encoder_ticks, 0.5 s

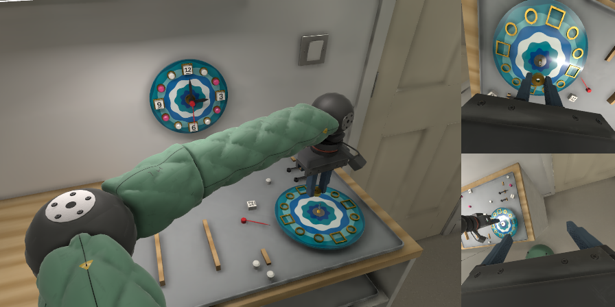R joints 6 103 17 121 105 -81 46, 596 -506 351, 36 10 -93, -17 -97 -17, 110. L joints 91 10 -91 91 -89 89 76, 728 -197 89, 0 0 -100, 11 99 0, 25. Torso joints 606. Camera 329 244 583, 73 -38 -57, -47 -88 -2
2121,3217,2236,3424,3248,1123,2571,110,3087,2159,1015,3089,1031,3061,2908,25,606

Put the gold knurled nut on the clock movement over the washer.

2121,3214,2234,3426,3244,1124,2572,110,3085,2165,1006,3122,1030,3053,2991,0,609
